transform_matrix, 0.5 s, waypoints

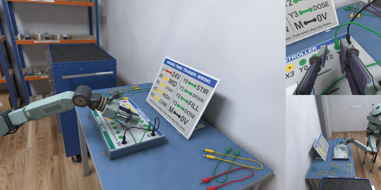R 787 -58 116, 70 -57 -44, -68 -72 -15, 25. Base. Camera 284 -537 560, 68 60 -43, 68 -73 6
matrix: 0.229 -0.681 0.696 0.787 -0.405 -0.717 -0.568 -0.058 0.885 -0.152 -0.440 0.116; gripper: 0.025
base: 0.000 0.000 0.000

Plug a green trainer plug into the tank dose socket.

matrix: 0.243 -0.861 0.447 0.781 -0.863 -0.402 -0.305 -0.019 0.443 -0.312 -0.841 0.141
